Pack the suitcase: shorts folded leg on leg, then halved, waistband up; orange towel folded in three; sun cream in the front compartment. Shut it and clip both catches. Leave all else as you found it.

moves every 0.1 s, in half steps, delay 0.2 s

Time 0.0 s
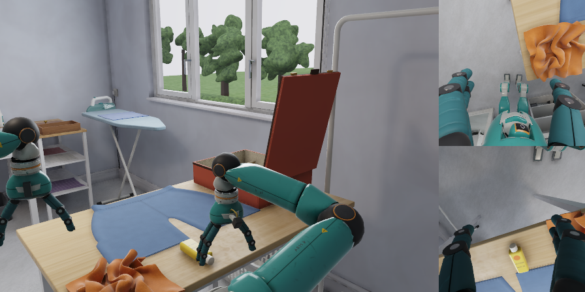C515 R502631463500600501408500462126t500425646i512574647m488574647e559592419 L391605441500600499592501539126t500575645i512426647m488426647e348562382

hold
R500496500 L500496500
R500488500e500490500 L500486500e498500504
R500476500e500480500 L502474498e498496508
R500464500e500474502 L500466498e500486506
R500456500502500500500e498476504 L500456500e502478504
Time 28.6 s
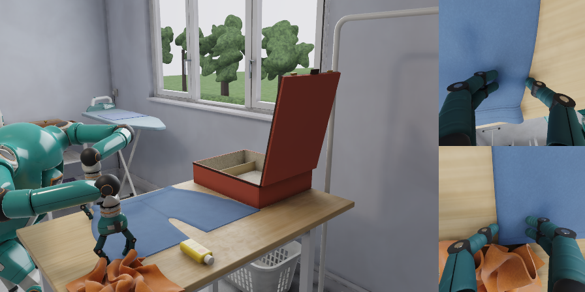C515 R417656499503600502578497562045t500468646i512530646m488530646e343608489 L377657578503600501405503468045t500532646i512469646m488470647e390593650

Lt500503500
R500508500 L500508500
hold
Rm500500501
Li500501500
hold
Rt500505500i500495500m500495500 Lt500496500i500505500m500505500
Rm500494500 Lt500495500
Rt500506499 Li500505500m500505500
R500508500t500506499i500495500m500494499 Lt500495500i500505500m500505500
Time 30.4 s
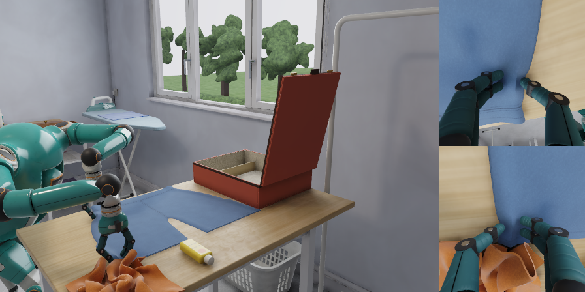C515 R418656500503600502578496562022t500480646i512520647m488520647e343608489 L378657578503600501405503468025t500521646i512480647m488479647e390593650

R497510496t500505500i500495500m500494500 Lt500494499i500507499m500507499
Rt500505500i500494500m500494500 Lt500494499m500507499
R497508496t500505500i500494500m500499500 Lt500495500i500506499
Rt500506500i500494500 L496508499t500496500i500505500m500501499
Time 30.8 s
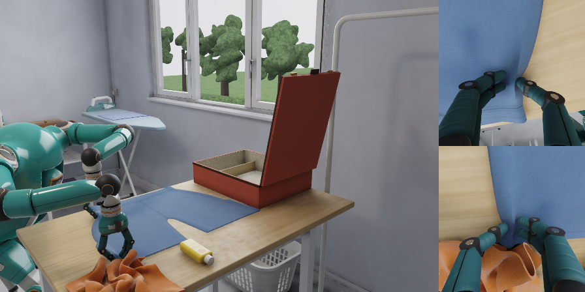C515 R418656500504600502578496562012t500486646i512516647m488515647e342608489 L378657578504600501405504468013t500514645i512485647m488483647e390593650

Rt500506500i500494500 Lt500496500i500505500
Rt500506499i500498499 Lt500495500i500505500
Rt500507499 Lt500495500i500506500m500501500
Rt500507499 Lt500495500i500501500
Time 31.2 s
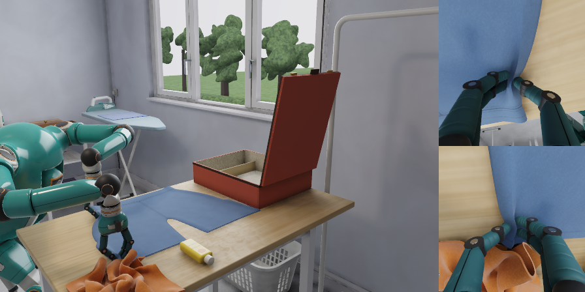C515 R417656500503600502578496562006t500492646i512514648m488515647e342608489 L378657577504600501405504468006t500509645i512489647m488483646e390593650

R500508498t500506497i500494498m500495498 Lt500495500
R500508498t500515492i500485495m500486495 Li500503499
Rt500524484i500477490m500478491 Lt500489494i500512496m500509497
Rt500525483i500476489m500479490 Lt500480487i500520491m500517493
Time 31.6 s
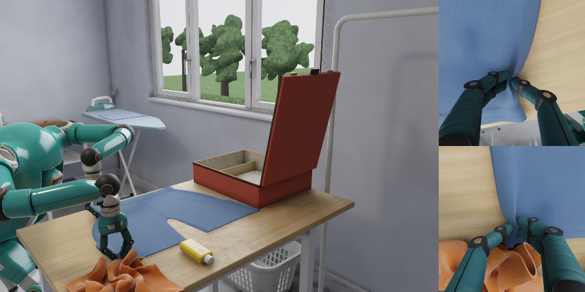C515 R417656499503600502578496562001t500495646i512515647m488514646e342608489 L378657577504600501405504468003t500506646i512488647m488483647e390593650

Lt500473482i500526488m500523490
Ri500479490
Lt500474483
R500508498 Li500525488
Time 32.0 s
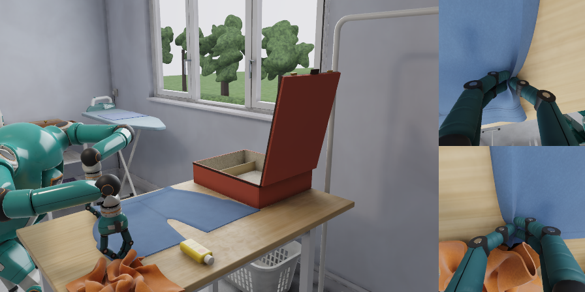C515 R417656499503600502578496562000t500497644i512511646m488511645e342608489 L378657577504600501405504468000t500503645i512489647m488488645e390593650

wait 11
R500506498
hold
R500508498
hold
hold
R500500498 L496502501
R498492500 L496494501
R498478500500498502500 L496484501502500502500
R500466500 L498474500502500502500
R500464500 L498468500m500517492
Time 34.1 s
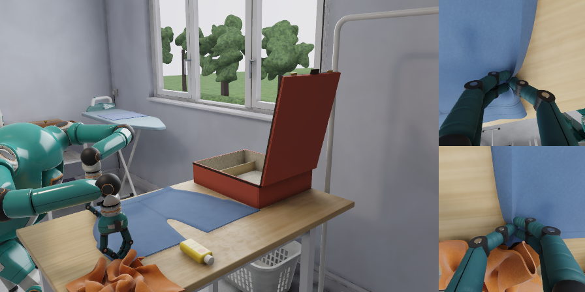C515 R417653500502600502578497563000t500498644i512510646m488511645e343607489 L377654578503600502405504468000t500503645i512490647m488489645e390592650

R500464500 L498468500500500502500
R500464498 L498470498502500502500
R500464498 L498470500502500502500
R498466498 L498468498
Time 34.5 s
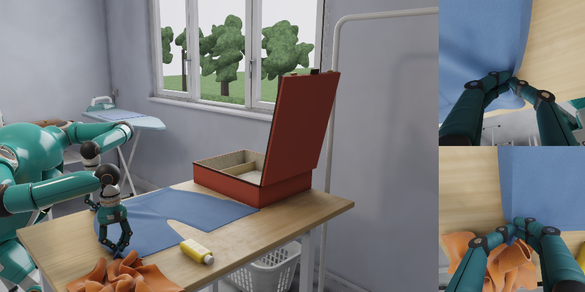C515 R417645500502600502578497563000t500498644i512510646m488511645e344604489 L377648578502600503405503468000t500503645i512490647m488489645e389588650

R498466498498498500500 L496470499
R498466498 L496472499500498502500
R498466498500500500500 L496470499
R497466496e498470498 L495470497500498500500
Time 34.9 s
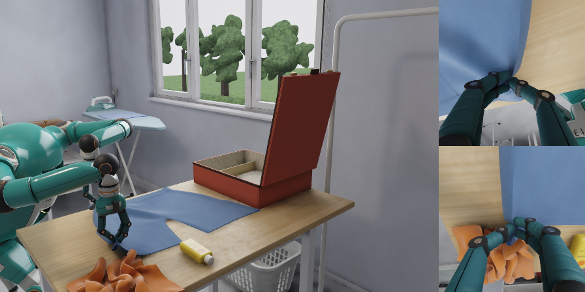C515 R417637499502600502577497563000t500498644i512510646m488511645e345601490 L377641577502600503406502467000t500503645i512490647m488489645e389585650

R497466496 L495470497
R495464495 L493470497
R495464495e498472500 L493470497500498500500
R495464493e496464499 L493472495
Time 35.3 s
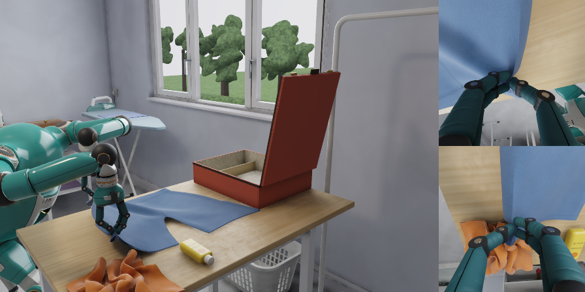C515 R416630499502600502578497563000t500498644i512510646m488511645e344596490 L376635577502600503406503466000t500503644i512490647m488489645e388581649

R495466493e496470499 L493472495
R495472495e500482500 L491474496
R495472495e498486502 L491476496
R495480495e500488502 L493484497500498502500
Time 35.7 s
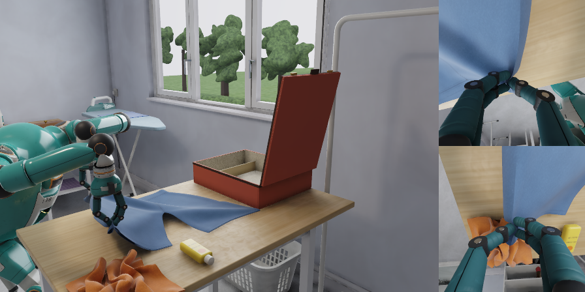C515 R415623497502600502578497563000t500498644i512510646m488511645e344590490 L375629576502600503406503466000t500502644i512490647m488489645e387578648

R497486496e496488501 L495488497
L496492499500500500500
hold
hold
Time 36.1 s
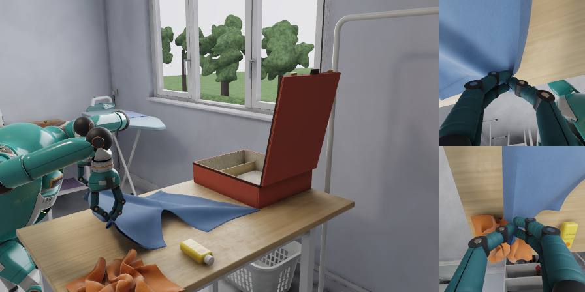C515 R414620497502600502578497563000t500498644i512510646m488511645e343587490 L375627575502600503406503465000t500502644i512490647m488489645e386576647

hold
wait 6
R505492505498500500500 L498498502498500502500
R515486513494500503500e520488517 L503494504497498505500
R525478522493498504500e534478526 L507490505495496507500
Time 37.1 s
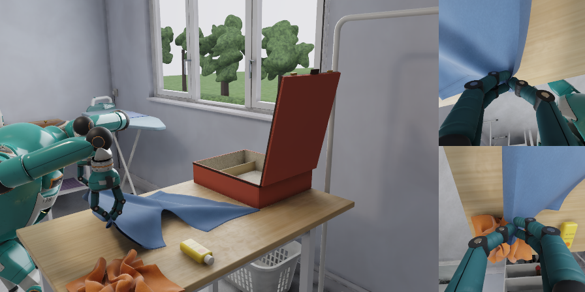C515 R414620497502600502578497563000t500498644i512510646m488511645e344587490 L375626575502600503406503465000t500502644i512490647m488489645e386576647

R530472529491498504500e537472533 L509488506493496507500
R531470531491498504500e542468539 L509486506493496507500
R531470533491498504500e543470542 L509486506493496507500
R531468531491498504500e541472545 L509484506493496507500
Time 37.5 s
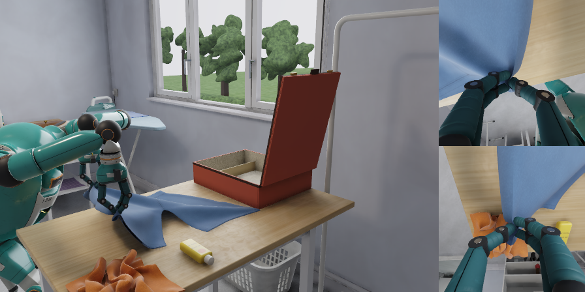C515 R420615502499600496577503564000t500498644i512510646m488511645e352582497 L376624576497600499407497462000t500502644i512490647m488489645e388577651

R530470531489498504500e536466548 L509486506493496507500
R528474529491498504500e532466547 L509488506493496507500
R525476524492500502500e527476542 L507490507495498507500
R520482518494500501500e523480536 L507490503497498505500
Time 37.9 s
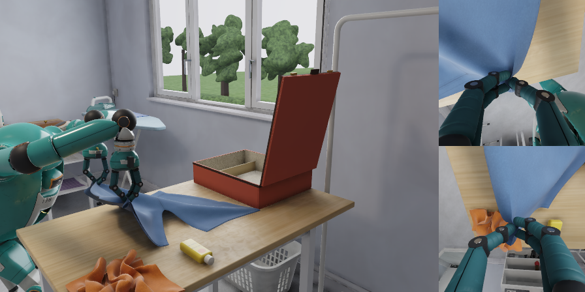C515 R427608509495599489576511564000t500498644i512510646m488511645e360575508 L379621578491599493409489459000t500502644i512490647m488489645e389578655

R513490512e515482526 L504494501498498502500
R505494505498500500500
hold
hold
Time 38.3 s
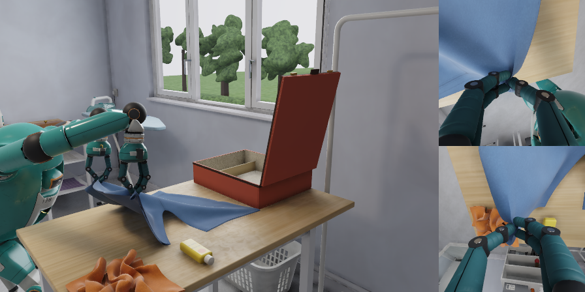C515 R430606512494599486576514564000t500498644i512510646m488511645e363571514 L380620578489599491410487459000t500502644i512490647m488489645e389578656

R500498500
hold
hold
hold
hold
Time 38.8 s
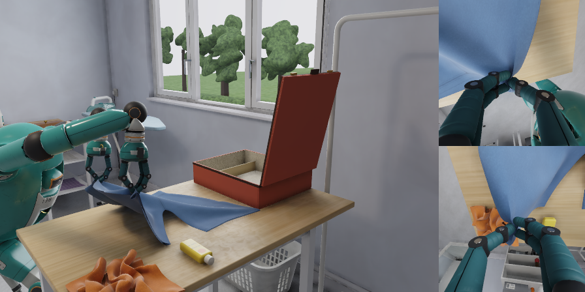C515 R430605512494599485576514564000t500498644i512510646m488511645e363571514 L380620578489599491410487459000t500502644i512490647m488489645e389578656

B502503500
B507508500
B514514500
B519520500
L505500503 B524525500
B527529500
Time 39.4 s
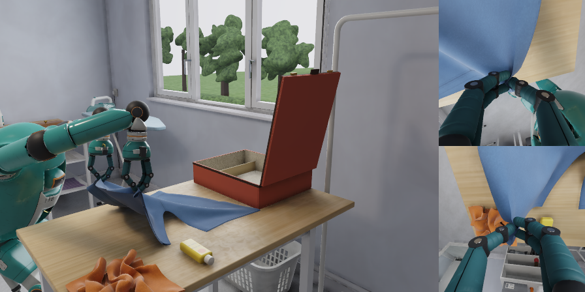C515 R435605516495599486576513564000t500498644i512510646m488511645e369571519 L384619582490599492410487459000t500502644i512490647m488489645e395578661

B530531500
B532533500
B533535500
B532535500
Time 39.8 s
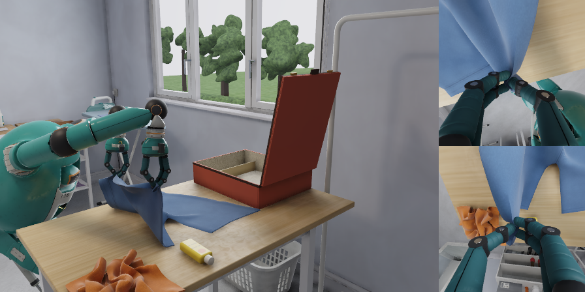C515 R450605530494599486576514564000t500498644i512510646m488511645e383571531 L400619596489599491410487459000t500502644i512490647m488490645e409578674

B531533500
B529530500
B526527500
B522523500
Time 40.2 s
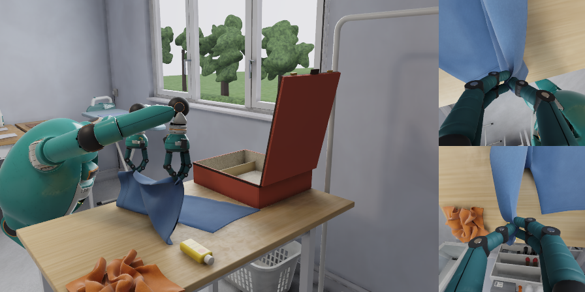C515 R464605542494599485576514564000t500498644i512510646m488511645e399571544 L413619608489599491410487459000t500502644i512490647m488490645e425578687

B517518500
R498500498 B512513500
L498498498500500500500 B506507500
L498498498
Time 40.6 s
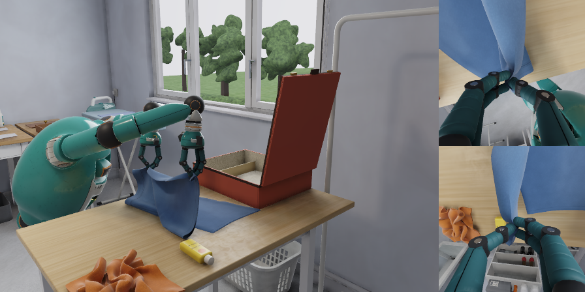C515 R475605551494599485576514564000t500498644i512510646m488511645e408571552 L424620617489599491410486459000t500502644i512490647m488490645e433578695

hold
hold
hold
hold
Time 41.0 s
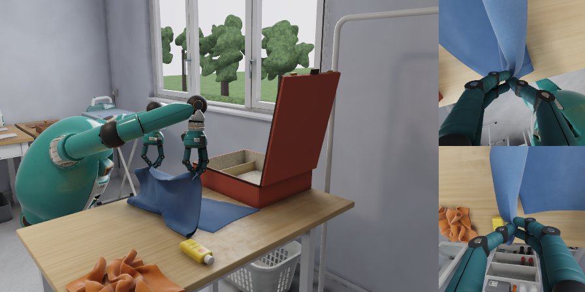C515 R475605551494599486576514564000t500498644i512510646m488511645e408571552 L424619617489599491410487459000t500502644i512490647m488490645e434578695

hold
hold
hold
hold
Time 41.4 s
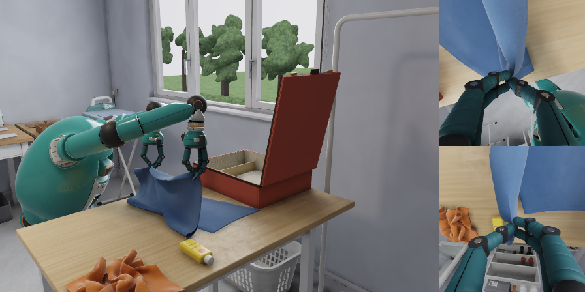C515 R475605551494599485576514564000t500498644i512510646m488511645e408571552 L424619617489599491410487459000t500502644i512490647m488490645e434578695

hold
hold
hold
hold
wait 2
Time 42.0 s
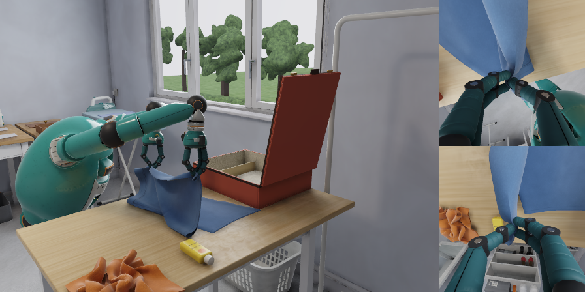C515 R475605551494599485576514564000t500498644i512510646m488511645e408571552 L424619617489599491410486459000t500502644i512490647m488490645e434578695

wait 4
R495500497 L495500497 B501501500
R493500493 L493500493 B503503500
R490500492 L490500492 B504505500
R490500492 L490500492 B506506500
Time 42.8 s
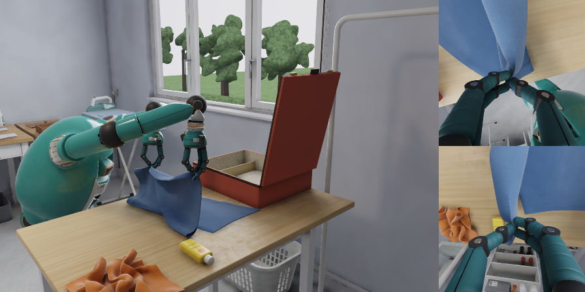C515 R474605550494599485576514564000t500498644i512510646m488511645e408571551 L424619617489599491410487459000t500502644i512490647m488490645e434578695

R486500489 L486498489 B507507500
R483500485 L482498483 B508508500
R480500482 L480500482 B509509500
R478500482 L478500484 B510510500
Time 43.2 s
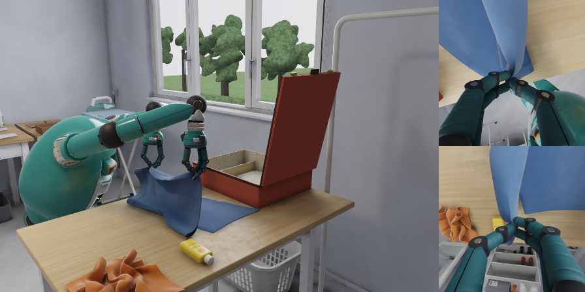C515 R475606551494599485576514564000t500498644i512510646m488511645e408571550 L424619617489599491410487459000t500502644i512490647m488490645e437577695

R478500482 L478500482 B510511500
R478500480 L478500480 B510511500
R476498480 L476500480 B511511500
R476498480 L475500478 B511511500
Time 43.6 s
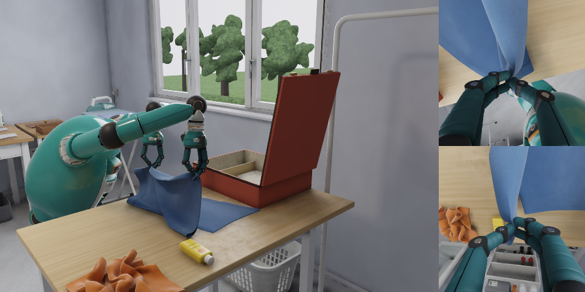C515 R475606551495599485576514564000t500498644i512510646m488511645e408572549 L424619617489599491410487459000t500502644i512490647m488490645e440577695

R478500480 L478500480 B511511500
R478500480 L478500482 B510511501
R478500482 L478500482 B509510501
R481500485 L480500483 B508509500
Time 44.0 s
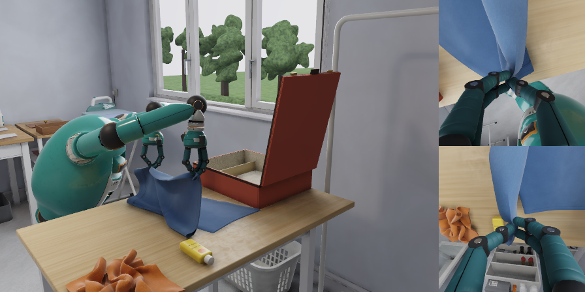C515 R475605551495599485576514564000t500498644i512510646m488511645e409572549 L424619617489599491410487459000t500502644i512490647m488490645e443576694

R483500485 L483498487 B508508499
R486500489 L486498489 B507507500
R490500490 L490500490 B505505500
R491500494 L492500491 B504504500
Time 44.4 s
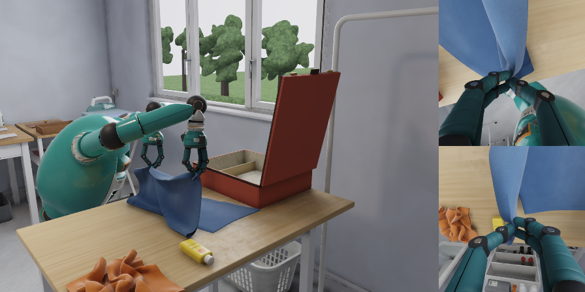C515 R475606551494599485576514564000t500498644i512510646m488511645e409572550 L424619617489599491410486459000t500502644i512490647m488490645e445576694

R493498495 L493500495 B503503500
L496500499
hold
R498500498
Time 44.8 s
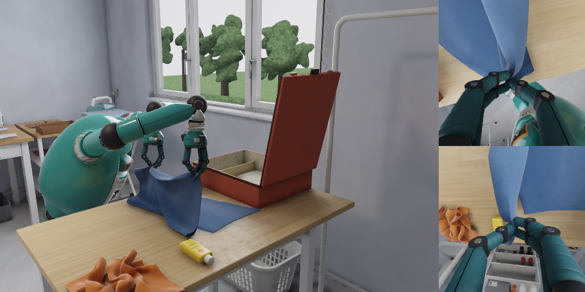C515 R475605551494599485576514564000t500498644i512510646m488511645e409572550 L425619617489599491410486459000t500502644i512490647m488490645e446575694

hold
hold
hold
hold
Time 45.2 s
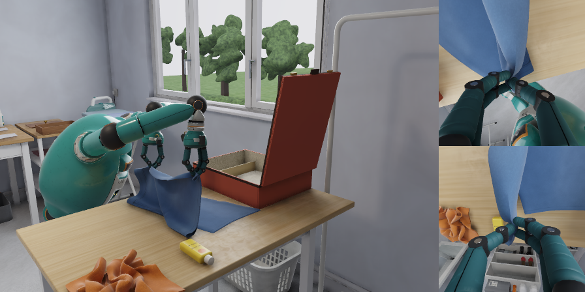C515 R475605551494599485576514564000t500498644i512510646m488511645e409572550 L424619617489599491410486459000t500502644i512490647m488490645e446575694

hold
hold
hold
hold
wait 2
